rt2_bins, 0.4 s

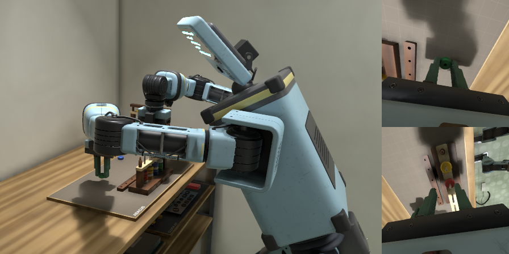R 451 -28 163, 0 0 -100, -100 1 0, 38. L 589 99 57, 1 0 -100, 100 -1 1, 24. Base. Camera -96 1140 573, 32 -91 -26, -94 -34 5

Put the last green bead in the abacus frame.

0 185 93 113 128 128 128 166 91 109 164 128 128 128 255 128 128 128
